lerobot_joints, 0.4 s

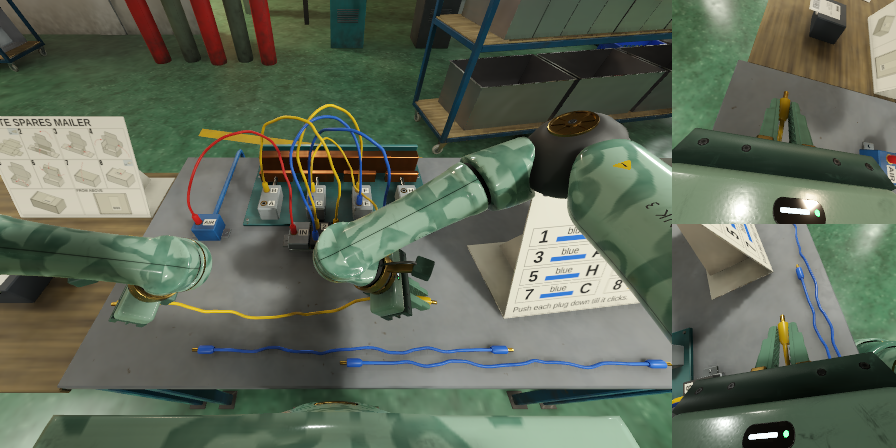R joints 92 8 -119 110 142 -137 70, 310 -156 114, -4 -72 -70, -100 7 -2, 14. L joints 89 54 -122 130 119 -151 58, 304 386 114, -1 76 -65, 100 2 2, 14. Torso joints 393. Base. Head 0 52. Camera 123 2 573, 62 0 -78, 0 -100 0
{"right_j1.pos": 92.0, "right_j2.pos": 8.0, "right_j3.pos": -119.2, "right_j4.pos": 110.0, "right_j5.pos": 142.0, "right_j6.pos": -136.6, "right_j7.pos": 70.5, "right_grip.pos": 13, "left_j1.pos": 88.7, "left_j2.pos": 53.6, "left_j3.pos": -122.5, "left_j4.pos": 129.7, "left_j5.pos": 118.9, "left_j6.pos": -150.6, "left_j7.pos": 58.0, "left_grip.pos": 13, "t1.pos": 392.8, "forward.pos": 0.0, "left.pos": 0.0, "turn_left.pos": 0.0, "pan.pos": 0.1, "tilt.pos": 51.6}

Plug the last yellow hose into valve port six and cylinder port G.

{"right_j1.pos": 90.5, "right_j2.pos": 30.0, "right_j3.pos": -100.3, "right_j4.pos": 117.7, "right_j5.pos": 130.1, "right_j6.pos": -126.8, "right_j7.pos": 57.5, "right_grip.pos": 0, "left_j1.pos": 92.1, "left_j2.pos": 52.6, "left_j3.pos": -105.8, "left_j4.pos": 127.9, "left_j5.pos": 125.2, "left_j6.pos": -131.7, "left_j7.pos": 48.6, "left_grip.pos": 0, "t1.pos": 392.4, "forward.pos": 0.1, "left.pos": 0.0, "turn_left.pos": 0.0, "pan.pos": 0.0, "tilt.pos": 51.6}
